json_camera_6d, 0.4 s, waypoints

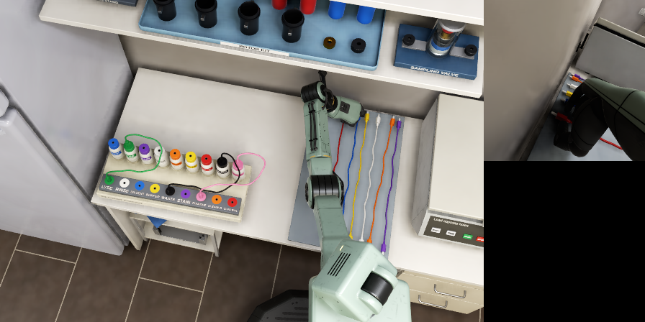R 374 -170 2003, 7 17 98, 97 22 -11, 11, tips 22 35 129, 23 78 130, 8 52 90, -13 48 79. Base. Camera 2530, -2 -41 -91
{"arm": {"position": [0.374, -0.170, 2.003], "rotation": [0.233, -0.961, 0.151, 0.970, 0.218, -0.109], "gripper": 0.011, "thumb": [0.022, 0.035, 0.129], "index": [0.023, 0.078, 0.130], "middle": [0.008, 0.052, 0.090], "ring": [-0.013, 0.048, 0.079]}, "base": [0.000, 0.000, 0.000]}

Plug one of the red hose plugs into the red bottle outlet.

{"arm": {"position": [0.370, -0.168, 2.013], "rotation": [0.232, -0.962, 0.148, 0.970, 0.217, -0.108], "gripper": 0.011, "thumb": [0.022, 0.035, 0.128], "index": [0.023, 0.078, 0.130], "middle": [0.008, 0.052, 0.090], "ring": [-0.013, 0.048, 0.079]}, "base": [0.000, 0.000, 0.000]}
